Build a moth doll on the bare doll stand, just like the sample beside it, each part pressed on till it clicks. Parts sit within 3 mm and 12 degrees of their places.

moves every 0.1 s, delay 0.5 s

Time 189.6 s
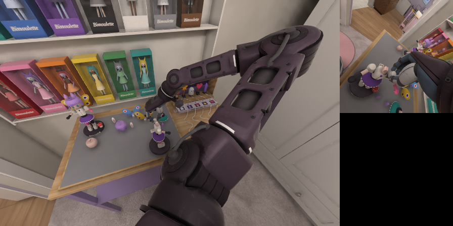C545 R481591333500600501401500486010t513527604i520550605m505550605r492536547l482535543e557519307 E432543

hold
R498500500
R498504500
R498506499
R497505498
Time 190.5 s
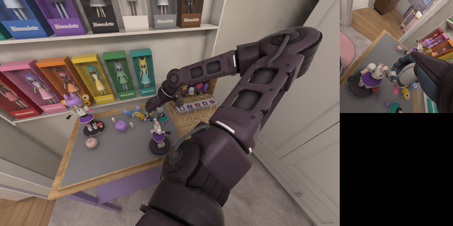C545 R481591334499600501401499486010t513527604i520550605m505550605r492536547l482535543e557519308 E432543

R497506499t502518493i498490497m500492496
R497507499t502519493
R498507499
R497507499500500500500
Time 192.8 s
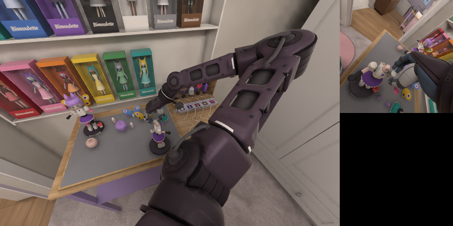C545 R481593334499600501401499486025t513520604i520559605m505557605r492535551l482533546e557520308 E432543

Rl500500501
R498494499501501500500t500505500i499495500m500496500r500499502l500500501
R498482501501502500500
R500474506500506500500t500501500i500499500m500499500
R503473515500512500500t501506499i500497499m500496499r500500499
R506478523500517500500t500499500i500499500m500499500r500501500e502499497
R507481528500519500500t501506498i499496499m500496498r500500499
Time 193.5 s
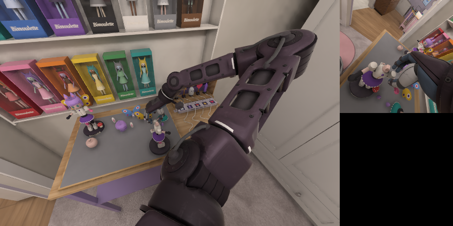C545 R481593334499600501401499486025t512520604i520558605m505558605r492534554l482533549e557520308 E432543

R508485529500519500500t501512496i499493498m500494497r500500498l501500498
R508487529500519500500t500499501i500501501m500501501r500500501l501500500e502512508
R508489528501517500500i501503501m500503502r500500501l500500501e501514511
R506490524501513500500e499514514
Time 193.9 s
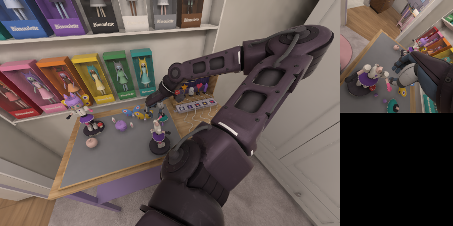C545 R483584338499600501400499496015t513526604i520554605m505553605r492534555l482533550e558516303 E432543

R504493516501508499500e499513514
R500497507500504500500
hold
hold
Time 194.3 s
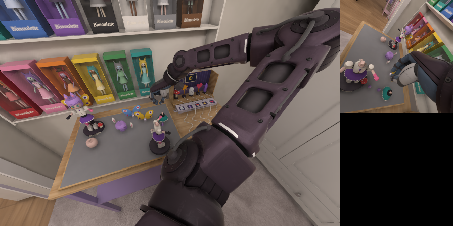C545 R487577350499600501402499522009t513530603i519551605m505551604r492534555l482533549e558513301 E432543

hold
hold
hold
Re500511515
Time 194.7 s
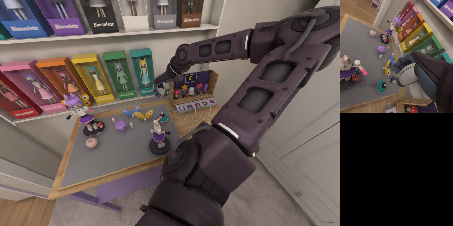C545 R489575356499600501405499532015t513525605i520553605m505553605r492534555l482533550e557512301 E432543

R498501499e500508516
Re500506517
Re501507518
Re501505518
Re501503518
Re500503519
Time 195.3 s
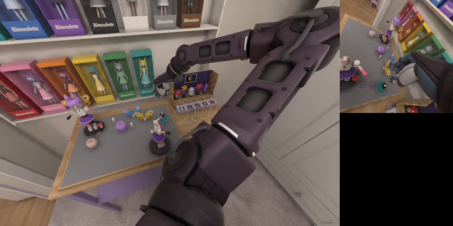C545 R489577356499600501405499531016t513525605i520553605m505553605r492534555l482533550e557512302 E432543

R498500498501501499500e501503519
Re501503519
Re500503520
Re500504520
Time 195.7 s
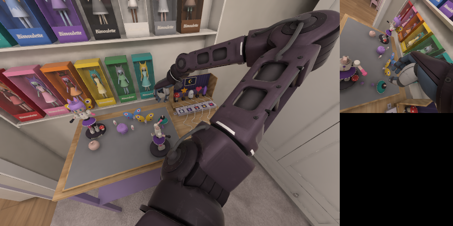C545 R489584356499600501405499531016t513525605i520553605m505553605r492534555l482533550e556514304 E432543

Re500505519
Re501508518
Re502509517
Re503510517
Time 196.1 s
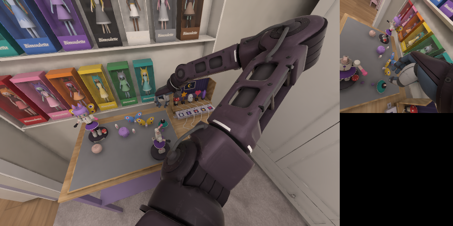C545 R489593355499600501405499532016t513525605i520553605m505553605r492534555l482533550e555516307 E432543

Re503512515
R497500498e504515514
Re506517512
hold
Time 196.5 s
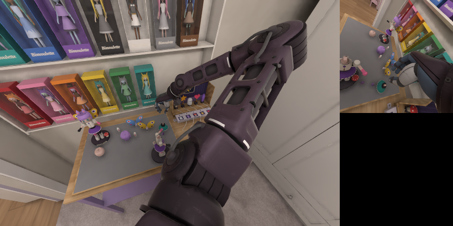C545 R489602355499600501405499531016t513525605i520553605m505553605r492534555l482533550e552518310 E432543

Re507521508
hold
hold
hold
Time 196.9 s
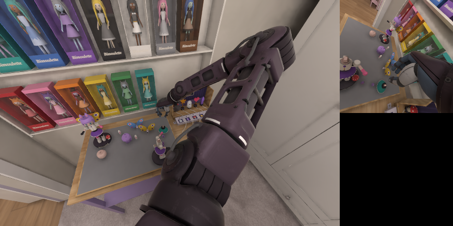C545 R488608355499600501405499531016t513525605i520553605m505553605r492534555l482533550e551521313 E432543

B501502500
B505508500
B511519500
B518532501
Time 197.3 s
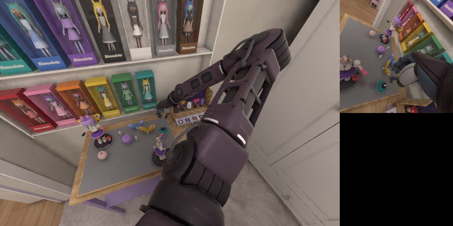C545 R488610355499600501405499531016t513525605i520553605m505553605r492534555l482533550e550521314 E432543

B524545500
B529558503
B529565512
B531558502
R499505507499500500500 B531550498
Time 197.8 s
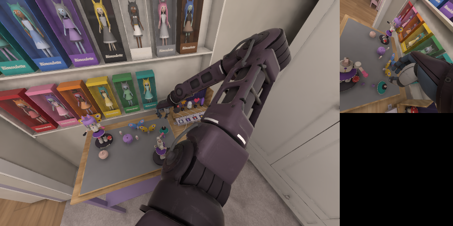C545 R488609356499600501405499531016t513525605i520553605m505553605r492534555l482533550e548522314 E432543

R504504507 B529543497
R504501502 B525536498
R502500499 B519528499
B512519499
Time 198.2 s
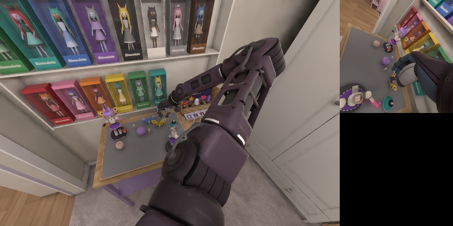C543 R491610362500600502405499532016t513525605i520553605m505553605r492534555l482533550e553528323 E432543

hold
hold
hold
hold
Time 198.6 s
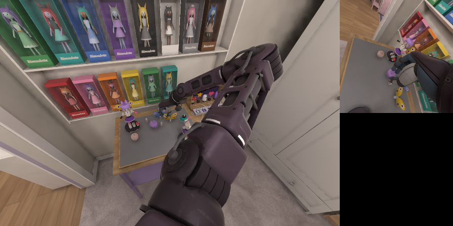C544 R492611363499600501405499532016t513525605i520553605m505553605r492534555l482533550e555529322 E432543

hold
hold
hold
hold
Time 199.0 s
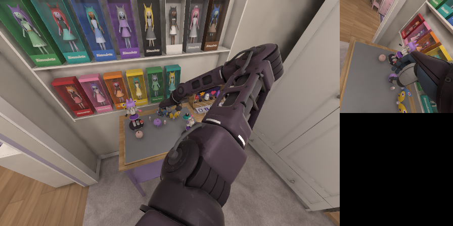C544 R492611363499600501405499532016t513525605i520553605m505553605r492534555l482533550e556529323 E432543

hold
hold
hold
hold
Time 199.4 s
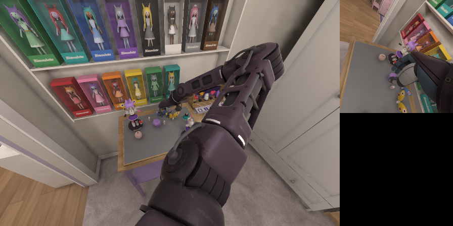C544 R492611363500600501405499532016t513525605i520553605m505553605r492534555l482533550e556529323 E432543

hold
Re507506497
R499500500
R497494503500500499500e504504498
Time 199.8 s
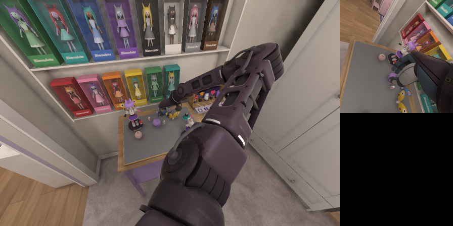C544 R492611363499600501405499532016t513525605i520553605m505553605r492534555l482533550e556529323 E432543

R494489507501500498500e499498500
R489493516502501496500
R485501524503502494500
R481507531503504493500
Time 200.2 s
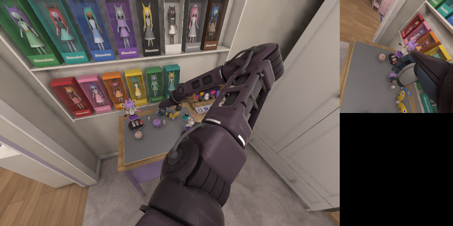C544 R492611363499600501405499532016t513525605i520553605m505553605r492534555l482533550e557531323 E432543

R479510533503506494500
R479512535504508495500
R481515536504510495500
R484518538505514496500
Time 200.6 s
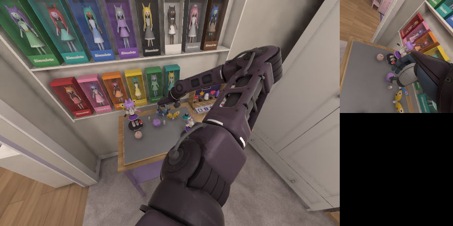C543 R489608368503600503406502533016t513525605i520553605m505553605r492534555l482533550e553531326 E432543

R488521538505518498500
R495524538505521499500
R503527537504523499500
R513528534504524500500
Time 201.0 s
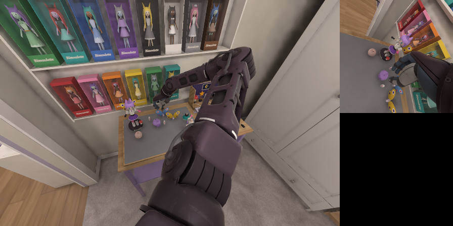C544 R482612381512599506409508541016t513525605i520553605m505553605r492534555l482533550e542536334 E432543

R520528530504525500500
R526526525504524500500
R529524521504522500500
R532522518504521500500
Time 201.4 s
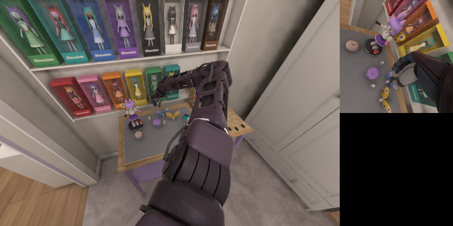C544 R479620397517598507422509563016t513525605i520553605m505553605r492534555l482533550e535550340 E432543

R533520514504519499500
R533518511503518499500
R532517508503516499500
R528516506503513499500
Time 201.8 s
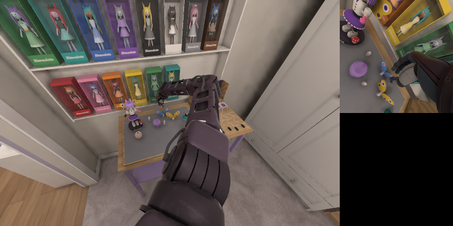C544 R487631408519598505447506585016t513525605i520553605m505553605r492534555l482533550e532559341 E432543

R523518503502510499500
R513522501501506499500
R504525500
R499519499
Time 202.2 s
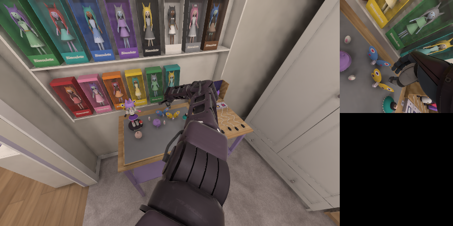C544 R501638414520598504471502596016t513525605i520553605m505553605r492534555l482533550e531563341 E432543

hold
hold
hold
hold
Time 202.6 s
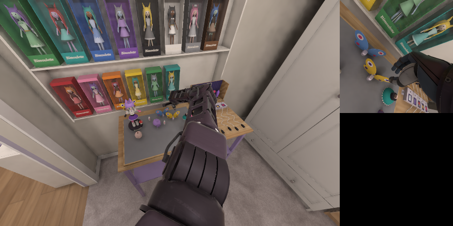C544 R508646416522598503483500598016t513525605i520553605m505553605r492534555l482533550e530570340 E432543

R500500499
R501500500
hold
hold
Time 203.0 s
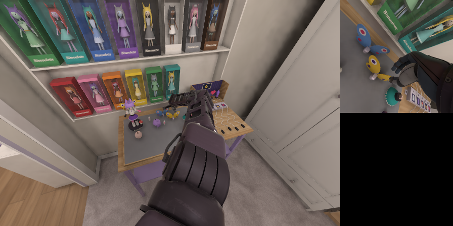C544 R508649416522597504483500598016t513525605i520553605m505553605r492534555l482533550e529572340 E432543

R500500499
hold
hold
hold
hold
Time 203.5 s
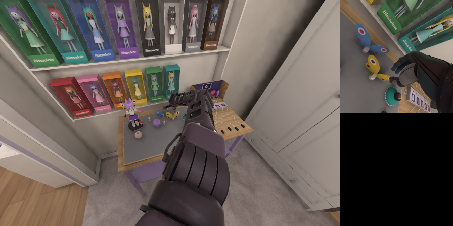C544 R509649416522597504483500598016t513525605i520553605m505553605r492534555l482533550e529572340 E432543

hold
R494503497
R490505496501501500500
R488506496
R491508497t500501500i500499500m500499500
R495519498
R498529499
R499530499
R500523499
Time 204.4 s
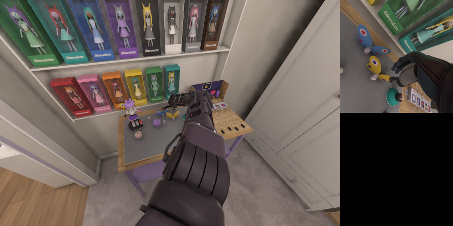C544 R507650415522597504483500599016t513525605i520553605m505553605r492534555l482533550e528573340 E432543

R500512499
R500505498
hold
Rt500506500i500495500m500495500
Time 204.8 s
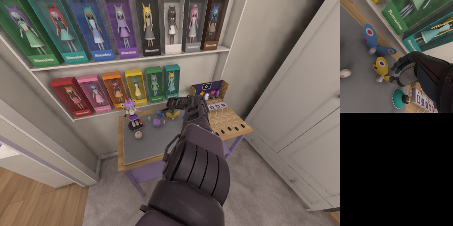C544 R505658415522597504483500599014t513526605i520552605m505552605r492534555l482533550e523582338 E432543

hold
Rt500506500i500495500m500494500
Rt500506500i500495500m500494500
Rt500505500i500495500m500494500
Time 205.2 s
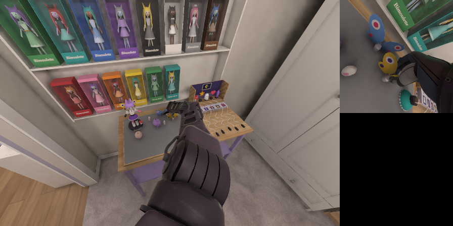C544 R505663415522597504483500599014t513526605i520552605m505552605r492534555l482533550e522585337 E432543

Rt500503499i499498500m500499499
Rt501508496i499497498m499498497r500500499l500500499
Rt501513494i498496497m499495496r500500497l501500498
Rt501514494i499495497m499494497
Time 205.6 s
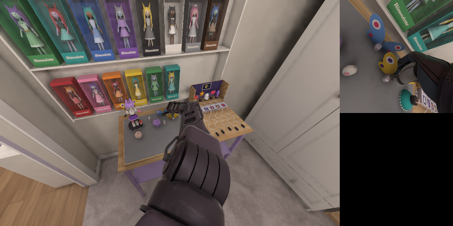C544 R505663415522597504483500599002t513532605i520547605m505547606r492534555l482533550e522585337 E432543

Rt501512495l501500498
R499492499500499500500i499494498r500500498l501500498
R500479498500497500500m500494497r500500498
R502466495500489500500r500500498l500500498
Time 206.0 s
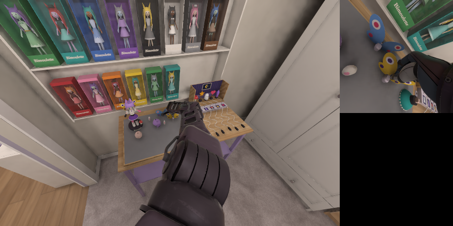C544 R505663415522597504483500599000t513534604i520545605m505545605r492534555l482533550e522585337 E432543

R503460490500477500500
R505459483500468500500r500500498l500500498
R507462477499465500500
R508467476499468500500e499435501
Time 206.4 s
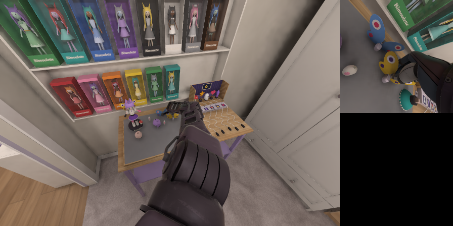C544 R505661415522597504483500598000t513535604i520546605m505545605r492534552l483533547e524581338 E432543

R506475479500474500500r500501499l500501499e485447503
R502482480500479500500e482460502
R502485481500482500500e487470500
R505483480500480500500r499501499l500501499e492472497
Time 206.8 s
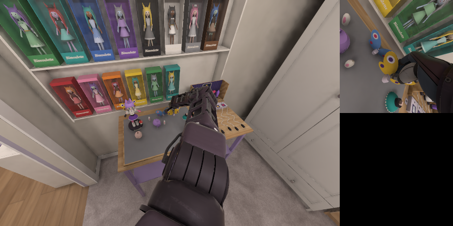C544 R506646411520597512452499588000t513535604i520545605m505545605r492534550l482533545e534558340 E432543

R509479473499473500500e490470496
R512475467499467500500
R513474464499464499500
R513475464500464499500t501511496r500501499
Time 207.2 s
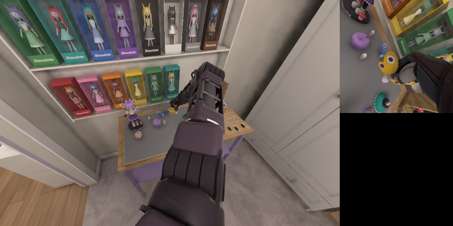C544 R509636404515597518425500567000t513535604i520545605m505545605r492534548l482534544e530542340 E432543

R513477464500464500500
R514479463499464500500
R514482462499464500500
R513489465499468499500
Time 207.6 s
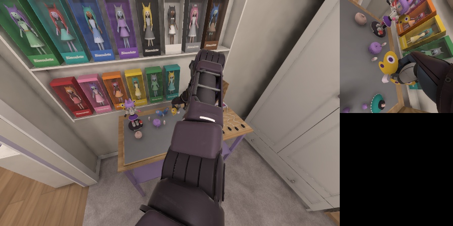C544 R512627394507597522406500534000t513535604i520545605m505545605r491535548l482535543e528531338 E432543

R509501472499478499500
R506509481499487500500
R503508490500494500500
hold
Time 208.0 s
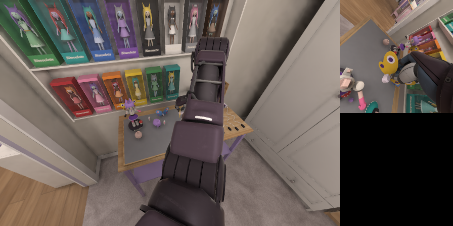C544 R517618380497597523401500486000t513535604i520545605m505545605r491536547l482535543e528524336 E432543

hold
hold
hold
hold
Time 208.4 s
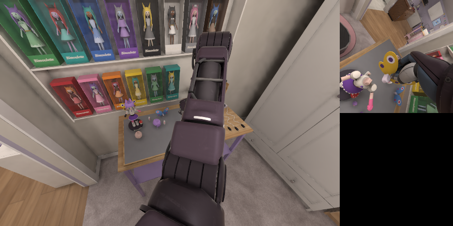C544 R520617370490597521409500459000t513535604i520545605m505545605r491536547l482535543e529524335 E432543

R499502500
hold
hold
hold
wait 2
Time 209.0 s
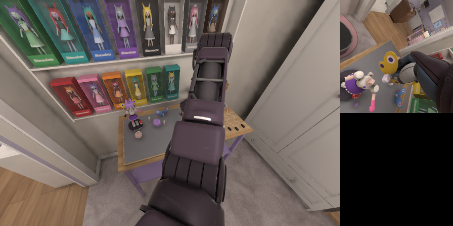C544 R521618370491597521409500458000t513535604i520545605m505545605r491536547l482535543e528524335 E432543

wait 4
R502504494499501502500
R505507489498501504500
R507509487498501505500
R507509488498501505500
R505509490498501504500
R503509492498500503500
R501508496
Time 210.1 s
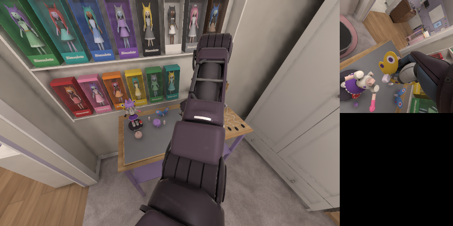C544 R521619369489597520409498459000t513535604i520545605m505545605r491536547l482535543e530525336 E432543

R500506498i498493497
R499503499
hold
hold
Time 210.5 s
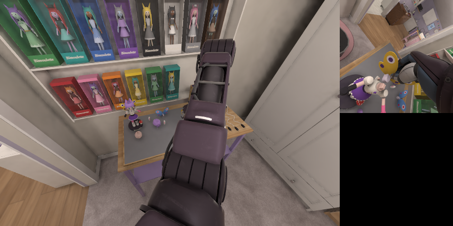C544 R524622365483597517409491460000t513535604i520545605m505545605r491536547l482535543e533529336 E432543

hold
R499501500501500500500
R499504500
R499506499
